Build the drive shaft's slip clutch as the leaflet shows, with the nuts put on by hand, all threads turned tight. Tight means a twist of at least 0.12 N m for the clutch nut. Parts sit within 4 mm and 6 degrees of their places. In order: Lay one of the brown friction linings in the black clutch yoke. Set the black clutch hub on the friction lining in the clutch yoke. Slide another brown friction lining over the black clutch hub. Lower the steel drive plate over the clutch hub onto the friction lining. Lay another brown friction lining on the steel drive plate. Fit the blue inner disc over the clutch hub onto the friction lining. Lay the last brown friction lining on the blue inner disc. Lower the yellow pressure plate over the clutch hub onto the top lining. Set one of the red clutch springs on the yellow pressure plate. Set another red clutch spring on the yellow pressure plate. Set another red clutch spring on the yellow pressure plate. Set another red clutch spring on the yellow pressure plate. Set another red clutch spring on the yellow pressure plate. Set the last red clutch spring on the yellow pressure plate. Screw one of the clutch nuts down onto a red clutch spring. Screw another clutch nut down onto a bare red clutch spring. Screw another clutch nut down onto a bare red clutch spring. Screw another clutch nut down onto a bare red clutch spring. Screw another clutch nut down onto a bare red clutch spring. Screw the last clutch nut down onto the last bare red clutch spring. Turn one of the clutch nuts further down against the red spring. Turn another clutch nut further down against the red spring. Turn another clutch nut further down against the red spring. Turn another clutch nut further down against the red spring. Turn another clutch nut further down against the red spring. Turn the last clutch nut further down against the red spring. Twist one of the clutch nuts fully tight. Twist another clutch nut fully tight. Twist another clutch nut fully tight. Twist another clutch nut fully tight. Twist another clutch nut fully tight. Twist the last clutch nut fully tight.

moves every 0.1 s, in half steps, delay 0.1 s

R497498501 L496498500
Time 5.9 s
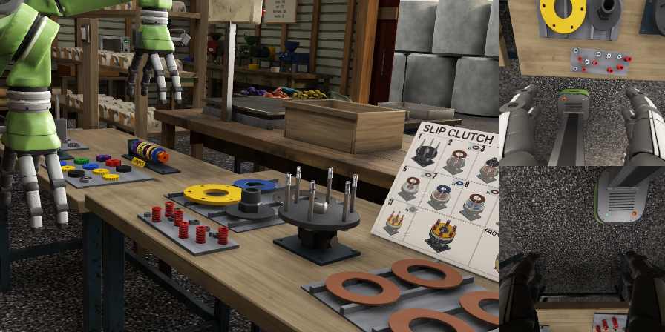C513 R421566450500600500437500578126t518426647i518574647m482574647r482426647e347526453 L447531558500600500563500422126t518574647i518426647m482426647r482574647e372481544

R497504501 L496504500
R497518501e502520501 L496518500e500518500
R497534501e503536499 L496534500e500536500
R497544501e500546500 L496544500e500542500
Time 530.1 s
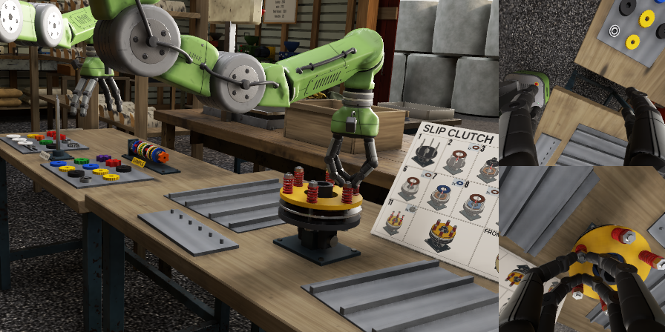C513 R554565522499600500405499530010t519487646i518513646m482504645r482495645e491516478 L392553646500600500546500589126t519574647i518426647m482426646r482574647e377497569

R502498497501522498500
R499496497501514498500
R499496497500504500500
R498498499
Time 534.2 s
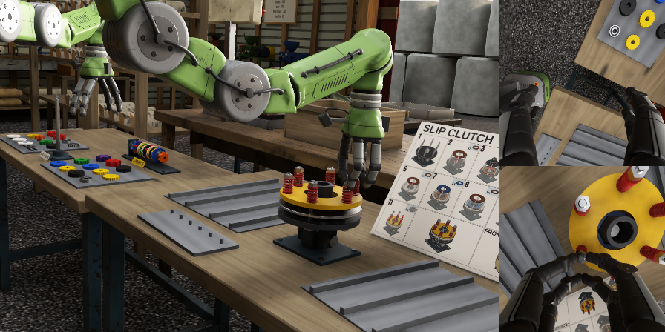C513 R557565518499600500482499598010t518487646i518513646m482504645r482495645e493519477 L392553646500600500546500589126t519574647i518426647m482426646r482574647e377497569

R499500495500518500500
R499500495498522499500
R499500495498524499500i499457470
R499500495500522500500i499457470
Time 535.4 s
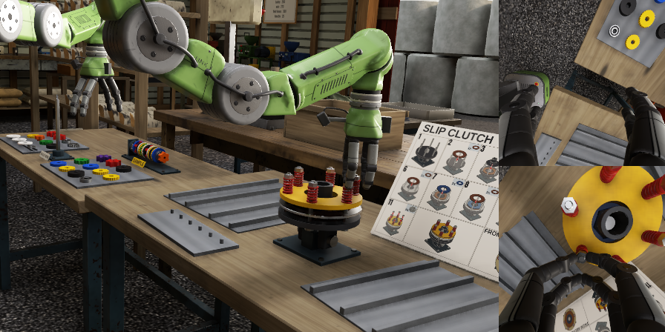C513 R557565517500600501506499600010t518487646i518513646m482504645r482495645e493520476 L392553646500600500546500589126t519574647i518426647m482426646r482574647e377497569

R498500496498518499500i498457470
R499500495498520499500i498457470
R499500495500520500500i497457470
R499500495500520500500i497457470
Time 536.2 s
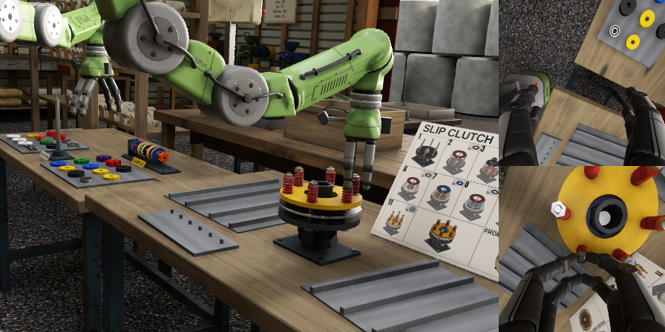C513 R556565516500600501525499597010t517487646i518513646m482504645r482495645e493521476 L392553646500600500546500589126t519574647i518426647m482426646r482574647e377497569

Ri497457470
Rt501517492i498475488m500477487r500523487
R499500497498500499500t499500500i500499500m500499500r500501500
Rt500499500i500501500m500501500r500499500
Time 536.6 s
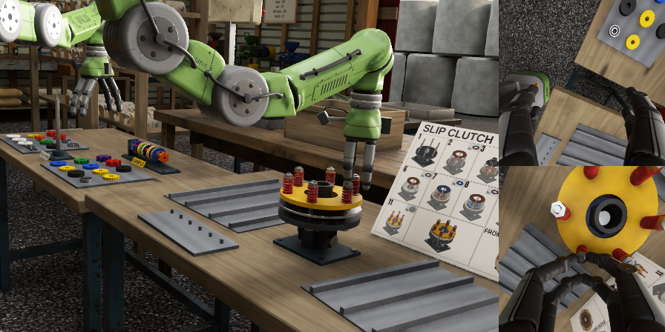C513 R556565516500600501525499597011t517487646i518514646m482505645r482495645e493521476 L392553646500600500546500589126t519574647i518426647m482426646r482574647e377497569

R498500499500498500500t500498500i500501500m500501500r500499500
R498498499500494500500i500501499m500501499r500499499
R501496498500492500500t501498499i500502499m500502499r500498499
R501494498500494500500t501494500i500505500m500510500r500490500
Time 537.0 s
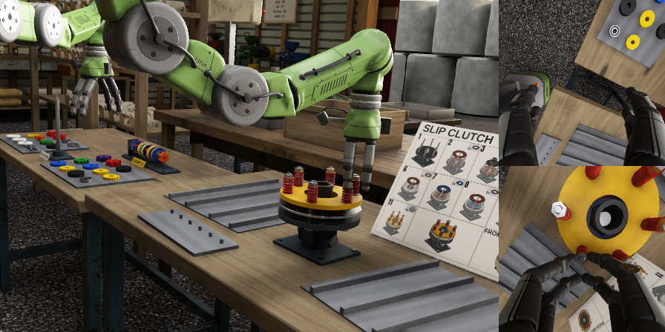C513 R556565516500600500522500598016t517484646i518516646m482507645r482492645e493521476 L392553646500600500546500589126t519574647i518426647m482426646r482574647e377497569

R498488499i500505500m500511501r500490501
R497480501500498500500t501497501i500503501r500491502
R500466504t501501500i500500501m500506501r500495501
R509464521500496500500t501502500i500499500
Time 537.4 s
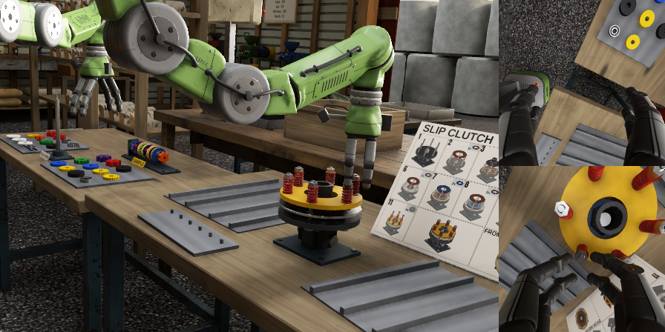C513 R556562517499600500520500598026t518479646i518521646m482517646r482483646e494519477 L392553646500600500546500589126t519574647i518426647m482426646r482574647e377497569

R521478549500492500500i500499500r500498500
R529494567500488500500
R527510570501488498500
R519522555501492498500
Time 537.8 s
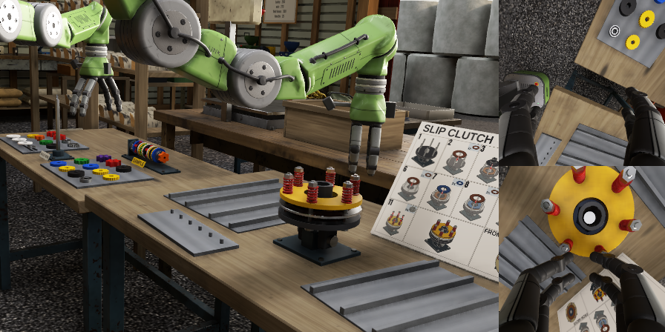C513 R561559528499600500513501599023t519481646i518520647m482519646r482480646e500511486 L392553646500600500546500589126t519574647i518426647m482426646r482574647e377497569

R508532526
R500528504
R498514496
hold
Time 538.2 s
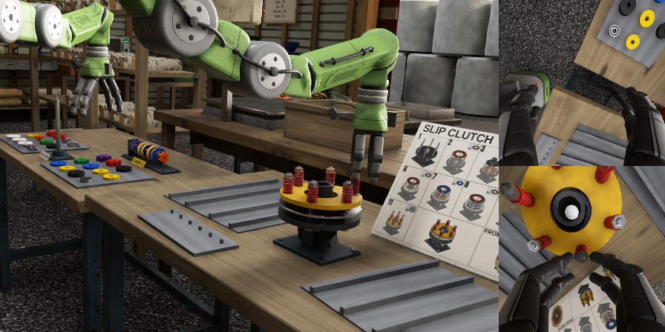C513 R563565534499600500511500599023t519481646i518520647m482519646r482480646e501511488 L392553646500600500546500589126t519574647i518426647m482426646r482574647e377497569

hold
hold
hold
hold
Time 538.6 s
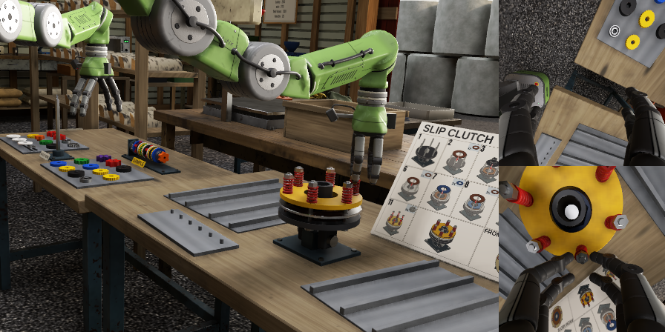C513 R563565534500600500511500599023t519481646i518520647m482519646r482480646e501511488 L392553646500600500546500589126t519574647i518426647m482426646r482574647e377497569

R498498499500486500500t500504500i500495500m500496500r500505500
R500498500500476500500
R500496500501484498500t500504500i500495500m500495500
Rt500504500i500495500m500495500r500505500
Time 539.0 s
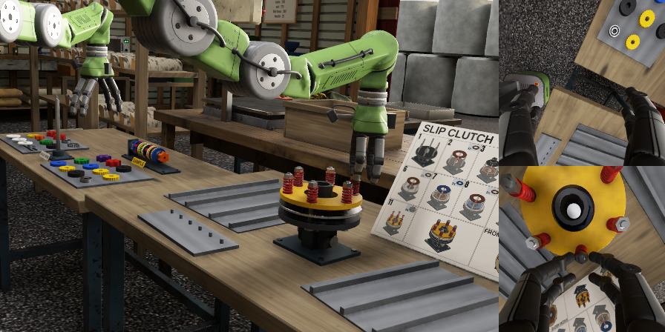C513 R563565534500600500501500600016t519484646i518516647m482516646r482484646e501511488 L392553646500600500546500589126t519574647i518426647m482426646r482574647e377497569

Rt500502500i500494500m500495500r500505500
Rt500499500i500499499m500495500
Ri500500499m500495500r500505500
Rm500495500r500505500
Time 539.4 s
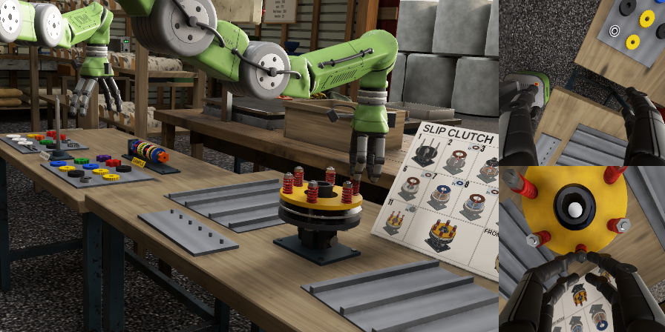C513 R563565534500600500500500600015t519484647i518515647m482511646r482489646e501511488 L392553646500600500546500589126t519574647i518426647m482426646r482574647e377497569

Rm500495500r500505500
Rm500495500r500505500
R498498496500510500500t500512495i500482493m500484492r500516492
R499498495500520500500t500524488i500466481m500469479r500531479
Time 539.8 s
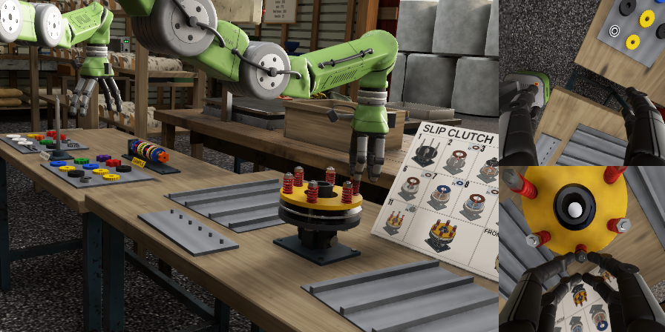C513 R563565534500600500501500600016t519484647i518516647m482507647r482493647e501511488 L392553646500600500546500589126t519574647i518426647m482426646r482574647e377497569

R499498495500524500500t500532480i500456468m500459465r500541465
R499498495500524500500t500531481i500457469m500460467r500540467
R498498492500524500500t500531481r500540467
R497496494500524500500
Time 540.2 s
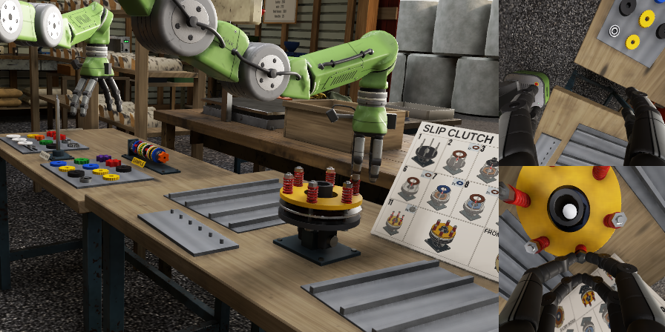C513 R563565533500600500518500598010t518486645i518513645m482504645r482495645e501512487 L392553646500600500546500589126t519574647i518426647m482426646r482574647e377497569

R499496495500526500500
R499498495502524501500
R499496495502514501500
R500496496500506500500
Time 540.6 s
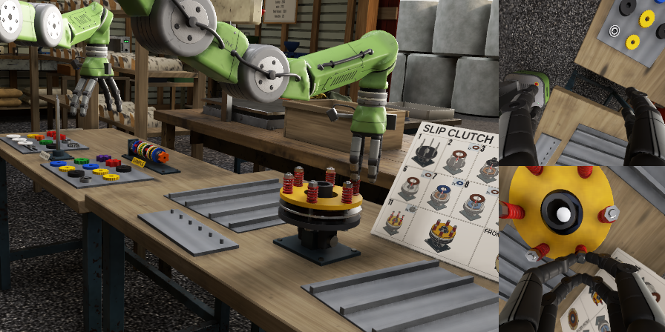C513 R563565533500600501534500594010t517486645i518513646m482504645r482495645e501512487 L392553646500600500546500589126t519574647i518426647m482426646r482574647e377497569

R499498497
hold
Rt502524487i499465479m500468477r500532477
Rt501509497i500487495m500488494r500512494
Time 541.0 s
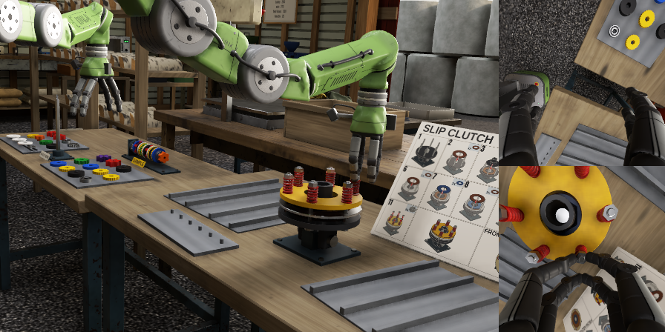C513 R563565533500600500535500594010t517486645i518513646m482504645r482495645e501512487 L392553646500600500546500589126t519574647i518426647m482426646r482574647e377497569

R499496497500500500500t500499500i500500501m500500501r500500501
R499498497500498500500t500499500i500501500m500501500r500499500
R499498497500496500500t500498499i500501499m500501499r500499499
R499498497500494500500t500498500i500501499m500501499r500499499
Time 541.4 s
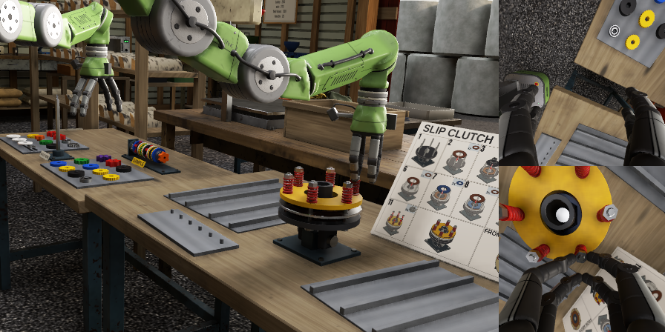C513 R563565533500600500533500594015t517484646i518515647m482507646r482493646e501512487 L392553646500600500546500589126t519574647i518426647m482426646r482574647e377497569

R498496499500494500500t500495500i500504500m500506500r500494500
R498492499500494500500t501495501i500505500m500511501r500489501
R497486498t501497501m500511501r500489501
R489470496t501500501i500501500
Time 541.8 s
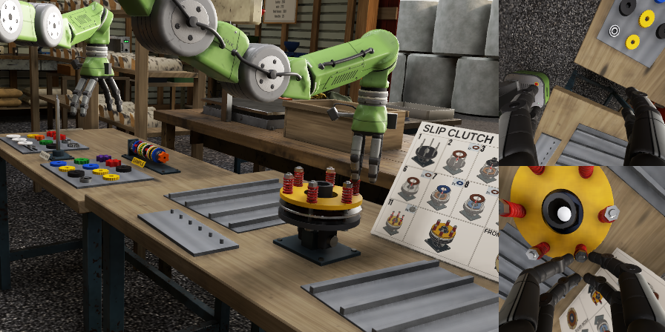C513 R563564533500600500529500596024t517479646i518519646m482514646r482486646e501511487 L392553646500600500546500589126t519574647i518426647m482426646r482574647e377497569

R473458494t501502500
R443470491t501501500m500502500
R413488487500502500500
R397498483
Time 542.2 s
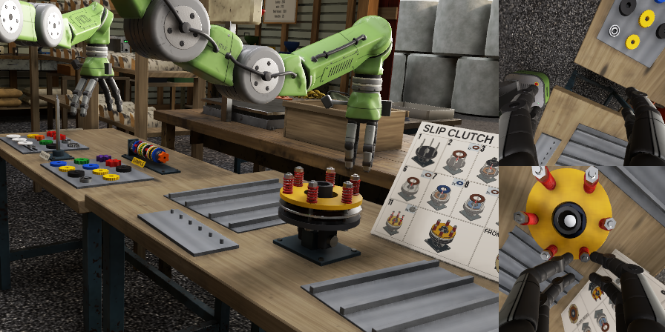C513 R555558532500600500529499596023t518480646i518520646m482519647r482481647e493516484 L392553646500600500546500589126t519574647i518426647m482426646r482574647e377497569

R396500485499502502500
R399506484
R407512486499502502500
R439530490
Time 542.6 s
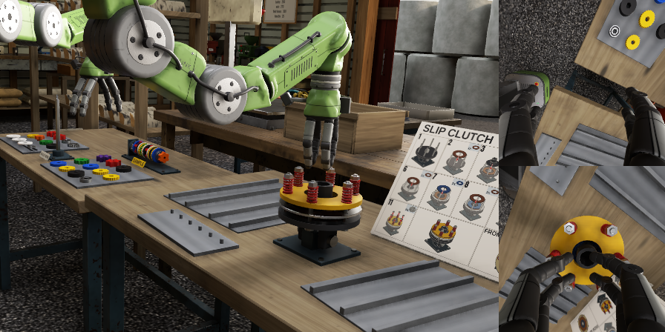C513 R533558528501600501531499595023t519480646i518520646m482520647r482481647e478524477 L392553646500600500546500589126t519574647i518426647m482426646r482574647e377497569

R471542495
R491532495
R499512497
hold
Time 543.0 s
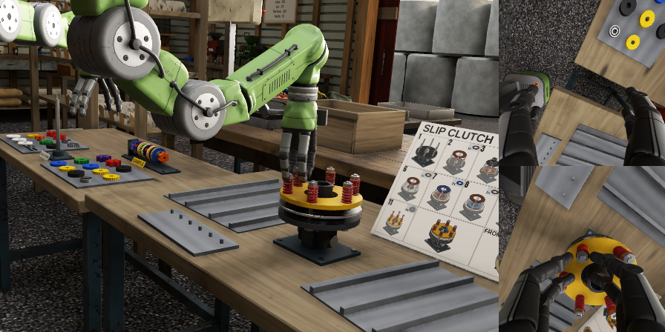C513 R527565528500600500531500595023t519480646i518520646m482520647r482481647e476528476 L392553646500600500546500589126t519574647i518426647m482426646r482574647e377497569

hold
hold
hold
hold
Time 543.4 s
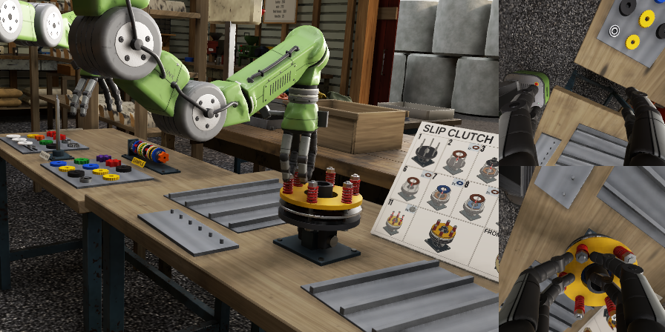C513 R527565528500600500531500595023t519480646i518520646m482520647r482481647e476528476 L392553646500600500546500589126t519574647i518426647m482426646r482574647e377497569

hold
hold
R499500497500504500500t500505500i500496500m500495500r500505500
R499500497500508500500
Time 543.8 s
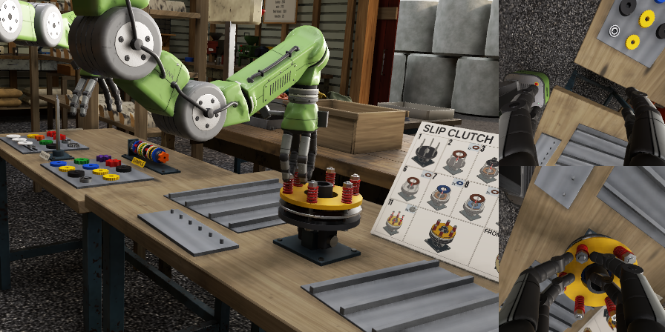C513 R528565528500600500532500595022t519481646i518519646m482519647r482481647e476528476 L392553646500600500546500589126t519574647i518426647m482426646r482574647e377497569

Ri500496500m500495500r500505500
Rt500505500i500496500m500495500r500505500
Rt500499500i500496500m500495500r500505500e502488504
Rt500499500i500501500m500495500r500505500
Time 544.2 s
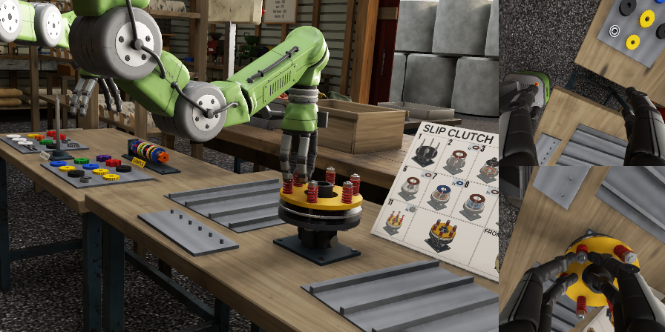C513 R527565528500600500535500594015t519485647i518516647m482513647r482488647e476528476 L392553646500600500546500589126t519574647i518426647m482426646r482574647e377497569

Ri500501500m500495500r500505500
Rm500495500r500505500
Rm500495500r500505500
R499498497500502500500t500506498i500491497m500492497r500508497
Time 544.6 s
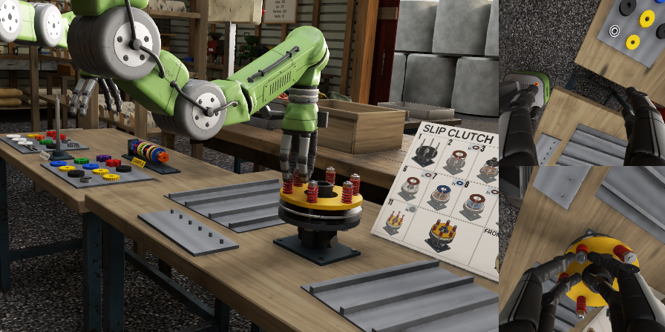C513 R528565528500600500534500594017t519484647i518516647m482508647r482493647e476527476 L392553646500600500546500589126t519574647i518426647m482426646r482574647e377497569

R499498495500510500500t500520491i500473487m500475485r500525485
R499498495500520500500t500530483i500459474m500462471r500538470
R499498495500524500500t500532480i500456469m500459466r500541466
R499498495500524500500t500532480i500458470
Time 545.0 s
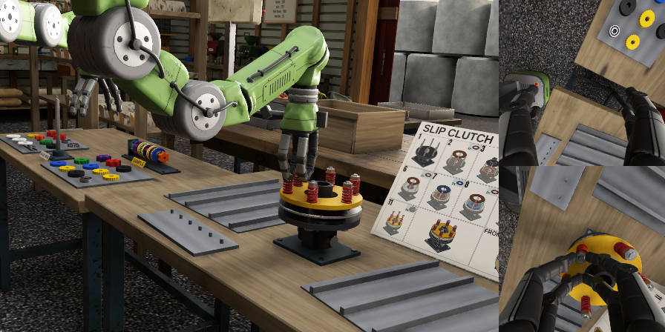C513 R527565527500600500545500589010t518487646i518513645m482505645r482496645e475528475 L392553646500600500546500589126t519574647i518426647m482426646r482574647e377497569

R499498495500524500500
R499500493499526502500m500460468
R499500493499526502500
R499498493498524499500
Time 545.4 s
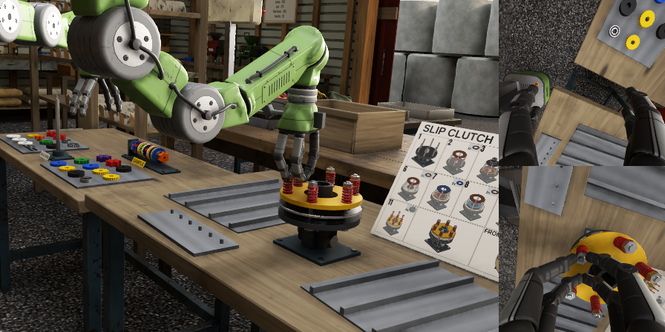C513 R527565527500600501560500580010t517487646i518513646m482505645r482496645e475529475 L392553646500600500546500589126t519574647i518426647m482426646r482574647e377497569

R499500495498516499500
hold
R500500496499504502500
hold
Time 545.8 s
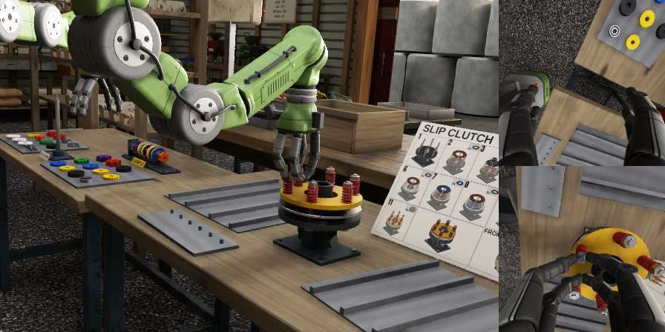C513 R527565526500600500565500576010t517487646i518513645m482505645r482496645e475529475 L392553646500600500546500589126t519574647i518426647m482426646r482574647e377497569

hold
R499500497500500500500t501517492i499476488m500477487r500523487
Rt500501500i500499500m500499500r500501500
R502500497500498500500t500499500i500501500m500501500r500499500
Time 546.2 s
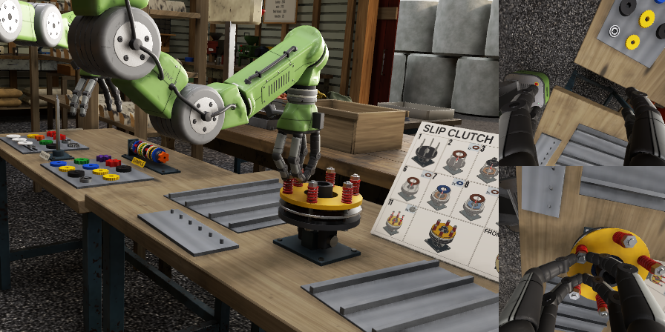C513 R527565526500600501565500576012t516486646i518514646m482505646r482495646e475529475 L392553646500600500546500589126t519574647i518426647m482426646r482574647e377497569

R502498497498496499500t500498500i500501500m500501500r500499500
R501498498498494499500t500498499i500501499m500501499r500499499
R500496500500492500500t500498499i500501499m500502499r500498499
R500492500t501495500i500505500m500510500r500490500
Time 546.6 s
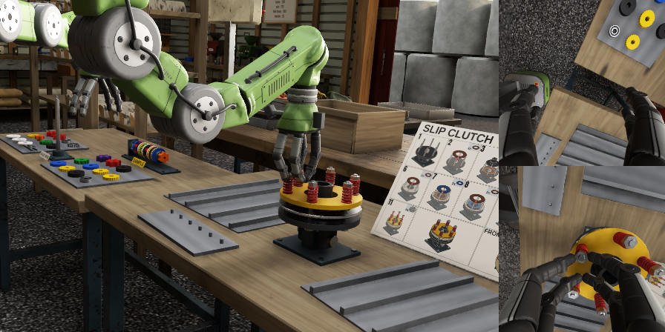C513 R527565526500600500562500579017t516483646i518516645m482508645r482493645e475529475 L392553646500600500546500589126t519574647i518426647m482426646r482574647e377497569

R501486498500496500500t501495501m500511501r500489501
R507470504500488500500t501497501i500503501r500490501
R517460514500476500500t501500501i500500501m500505501
R539470533500452500500
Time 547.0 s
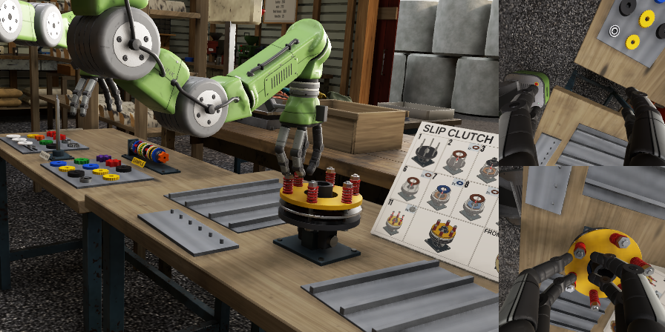C513 R529559528500600500553500585025t518479647i518520646m482518646r482482646e477524477 L392553646500600500546500589126t519574647i518426647m482426646r482574647e377497569

R557488553500428500500
R568498562500416500500m500501500
R570500563502412501500
R568502562503414499500
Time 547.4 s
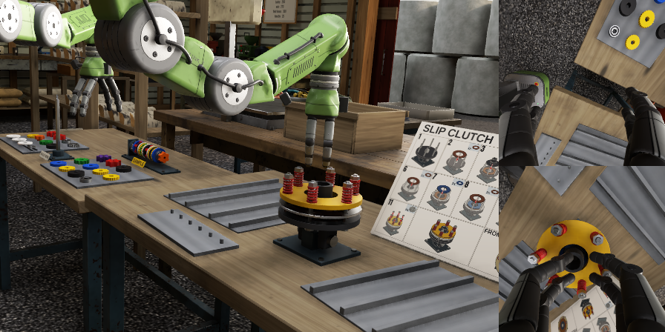C513 R542558541499600499497501600023t518480647i518520647m482519646r482481646e490515489 L392553646500600500546500589126t519574647i518426647m482426646r482574647e377497569

R562506556503420499500
R541524537504444498500
R518540517504472498500
R505532503
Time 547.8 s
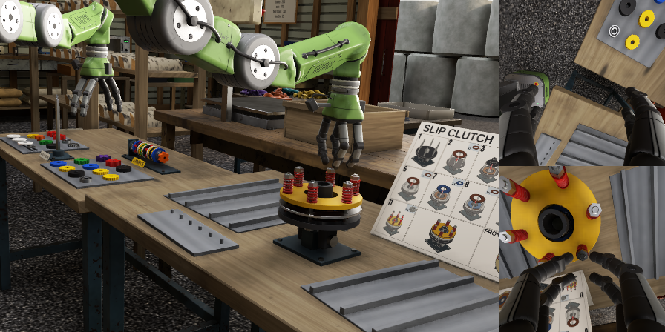C513 R552564550499600499457500590023t518480647i518520647m482519646r482481646e497508496 L392553646500600500546500589126t519574647i518426647m482426646r482574647e377497569

hold
R498500496
hold
hold
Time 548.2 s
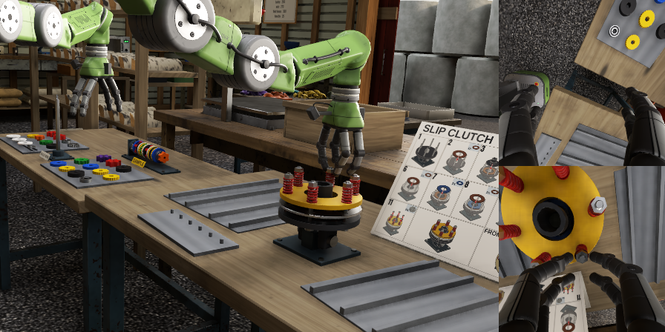C513 R552565550500600500456500590023t518480647i518520647m482519646r482481646e497508496 L392553646500600500546500589126t519574647i518426647m482426646r482574647e377497569

hold
R497498498500498500500t500506500i500495500m500495500r500504500
R497496498
R498496496501498498500t500506500i500495500r500504500
Rt500500499i500495500m500495500r500504500
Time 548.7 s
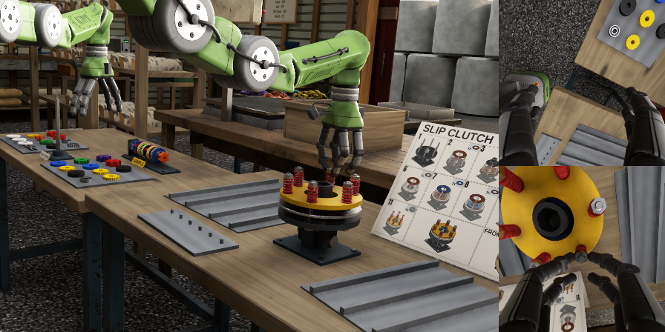C513 R552565550500600500455500589015t518484647i518516647m482515647r482484646e497509496 L392553646500600500546500589126t519574647i518426647m482426646r482574647e377497569

R497498498i500499499m500495500r500504500
Ri500499499m500495500r500504500
Rm500495500r500504500
Rm500495500r500504500
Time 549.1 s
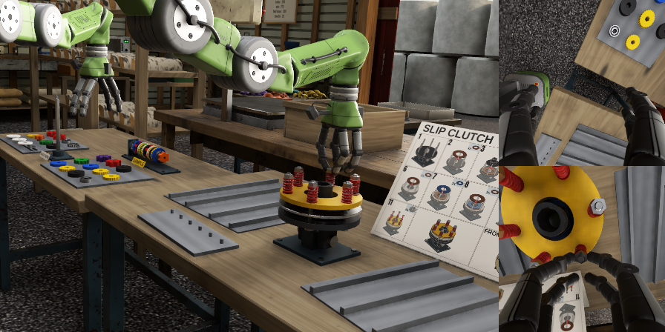C513 R552565551500600500455500589016t518483646i518515646m482510647r482489646e496509496 L392553646500600500546500589126t519574647i518426647m482426646r482574647e377497569

Rm500495500r500504500
R499498497500502500500m500495500r500504500
R500498496500510500500r500504500
R499498493500520500500i500499500m500498499r500501500
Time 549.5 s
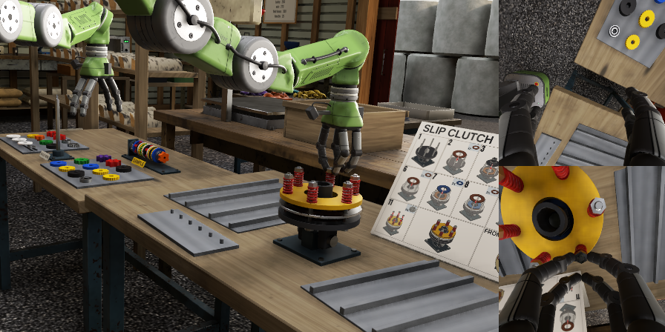C513 R552565550500600500458500591016t518483646i518515646m482506647r482492647e496509496 L392553646500600500546500589126t519574647i518426647m482426646r482574647e377497569

R499498493500524500500t500513495i500481492m500481489r500518490
R499498493500524500500t500525488i500465480m500466476r500534477
R499498493500524500500t500532481i500456468m500458464r500542465
R499498493500524500500i500458469m500459465r500541467
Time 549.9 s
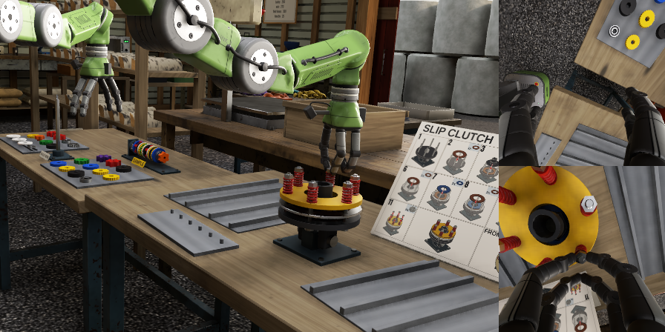C513 R552565550500600500475500597011t517486646i518513646m482503645r482494645e496510495 L392553646500600500546500589126t519574647i518426647m482426646r482574647e377497569

R499498493500524500500t501531481i500457469m500459466r500541467
R499496493500524500500
Rt502530482
R499496497500506500500
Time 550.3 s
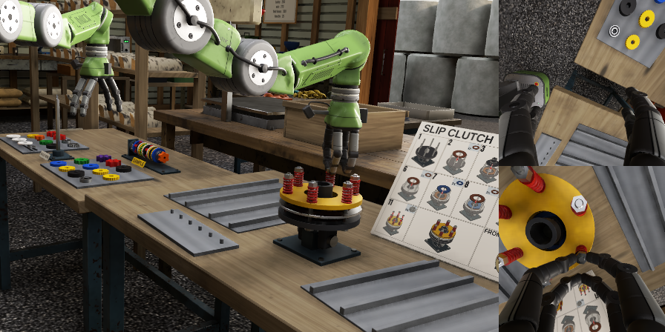C513 R552565549500600500489500599010t517486645i518513646m482503645r482494645e496510495 L392553646500600500546500589126t519574647i518426647m482426646r482574647e377497569

hold
hold
hold
hold
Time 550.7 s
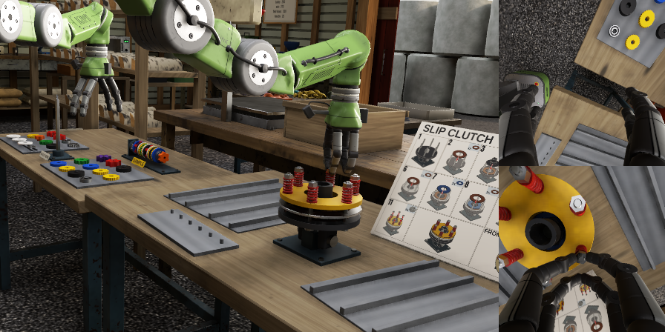C513 R552565549500600500489500599010t517486645i518513646m482503645r482494645e496510495 L392553646500600500546500589126t519574647i518426647m482426646r482574647e377497569

hold
R499494497
hold
hold
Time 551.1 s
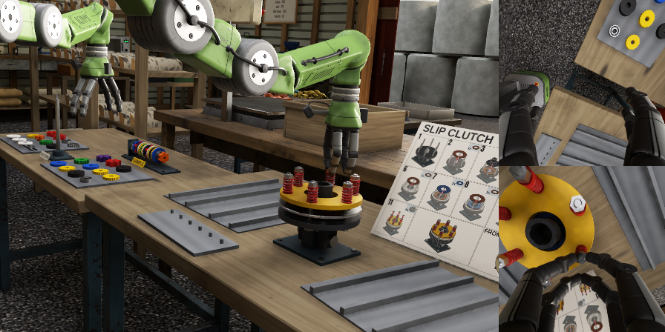C513 R552565549500600500489500599010t518486645i518513646m482503645r482494645e496510495 L392553646500600500546500589126t519574647i518426647m482426646r482574647e377497569

R499494497500500500500t501516492i499476488m500476486r500524487
Rt499500500i500499500m500499500r500501500
R499494497500498500500t500499500i500501500m500501500r500499500
R499496497500496500500t500499500i500501500m500501500r500499500
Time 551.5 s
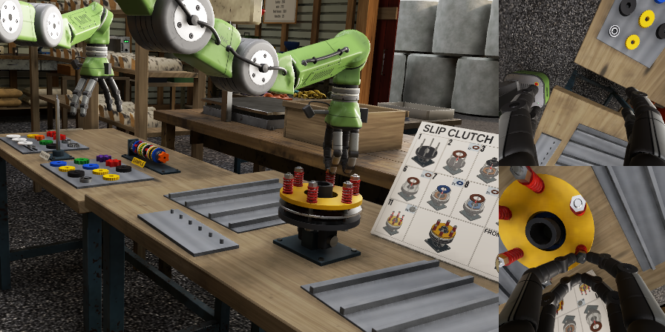C513 R552565549500600500488500599014t517484646i518515646m482505646r482492646e497510495 L392553646500600500546500589126t519574647i518426647m482426646r482574647e377497569

R499496497500494500500t500499499i500501499m500501499r500499499
R497496498500494500500t500498499i500502499m500502499r500498499
R497492498500494500500t501494500i500505500m500509500r500491500
R498488496t501495501m500512501r500490501
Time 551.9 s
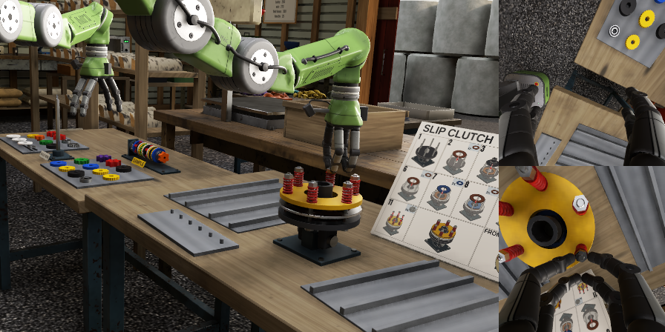C513 R552564549500600500484500599020t517482645i518517646m482508645r482489645e497509495 L392553646500600500546500589126t519574647i518426647m482426646r482574647e377497569

R494472490502496501500t501498501i500502501m500511501
R488462477500494500500t500501501m500507501r500495501
R477470448500484500500
R465488420500476500500
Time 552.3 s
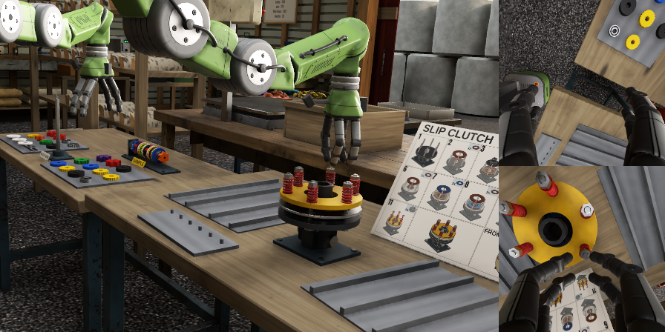C513 R550558544501600500477500597024t518480646i518520647m482519647r482481647e494512492 L392553646500600500546500589126t519574647i518426647m482426646r482574647e377497569

R458498407499472502500m500501500
R458500405499472502500
R459506410499472502500
R462514416497474501500
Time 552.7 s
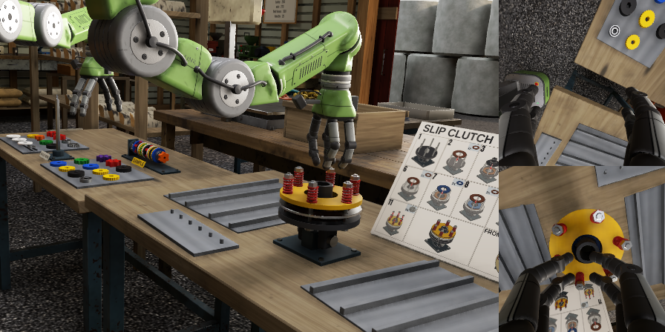C513 R541558525501600501458499591023t518480647i518519647m482519647r482481647e484520477 L392553646500600500546500589126t519574647i518426647m482426646r482574647e377497569

R476530445497484501500
R487542474497492501500
R496532491
R499512497499500502500
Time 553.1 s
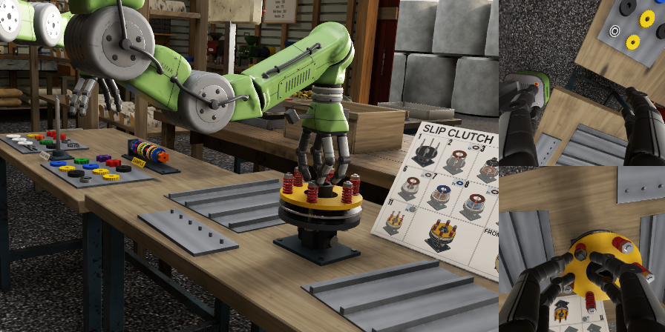C513 R538564517501600500451500587023t518480647i518519647m482520647r482481647e479525472 L392553646500600500546500589126t519574647i518426647m482426646r482574647e377497569

hold
hold
hold
hold
